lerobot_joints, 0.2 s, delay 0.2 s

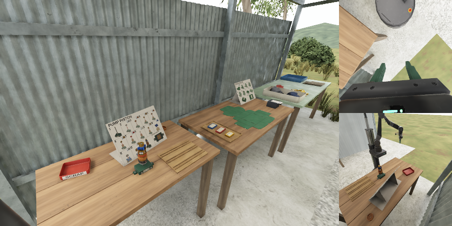R joints -55 24 90 0 66 9, 365 325 1086, 1 0 -100, -72 69 0, 56. Torso joints 508. Base. Head -37 26. Camera -97 -52 1581, 72 -54 -43, -60 -80 0
{"j1.pos": -55.2, "j2.pos": 24.2, "j3.pos": 89.8, "j4.pos": -0.2, "j5.pos": 65.9, "j6.pos": 9.2, "grip.pos": 51, "t1.pos": 508.1, "forward.pos": 0.0, "left.pos": 0.0, "turn_left.pos": 0.0, "pan.pos": -36.5, "tilt.pos": 25.8}

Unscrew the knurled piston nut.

{"j1.pos": -55.2, "j2.pos": 24.1, "j3.pos": 89.8, "j4.pos": -0.2, "j5.pos": 65.9, "j6.pos": 9.2, "grip.pos": 51, "t1.pos": 508.1, "forward.pos": 54.4, "left.pos": -104.9, "turn_left.pos": -5.6, "pan.pos": -36.6, "tilt.pos": 25.8}
